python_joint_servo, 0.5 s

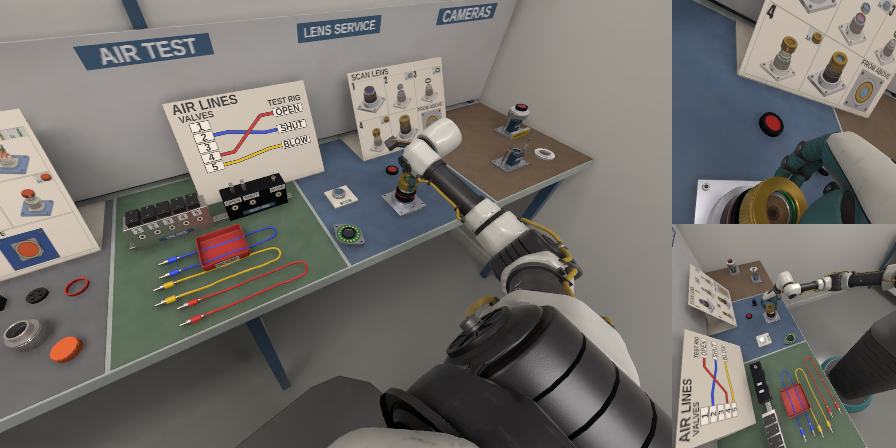R joints 13 59 88 35 -71 40, 464 -619 970, 0 0 -100, 77 -64 0, 55, tips 15 11 125, 24 81 126, 6 81 126, -10 40 66, -22 40 59. Torso joints 375. Base. Head -36 46. Camera 66 -54 1477, 55 -41 -73, -59 -81 1
arm.servo_j([0.224, 1.027, 1.528, 0.614, -1.235, 0.691])
arm.gripper.move(0.055)
arm.move_thumb(0.015, 0.011, 0.125)
arm.move_index(0.024, 0.081, 0.126)
arm.move_middle(0.006, 0.081, 0.126)
arm.move_ring(-0.010, 0.040, 0.066)
arm.move_little(-0.022, 0.040, 0.059)
torso.move(0.375)
base.move(0.000, 0.000, 0.000)
head.move(-0.627, 0.802)

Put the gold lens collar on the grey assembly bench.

arm.servo_j([0.207, 1.059, 1.529, 0.685, -1.194, 0.623])
arm.gripper.move(0.038)
arm.move_thumb(0.016, 0.028, 0.123)
arm.move_index(0.023, 0.072, 0.125)
arm.move_middle(0.006, 0.073, 0.124)
arm.move_ring(-0.010, 0.040, 0.061)
arm.move_little(-0.020, 0.041, 0.055)
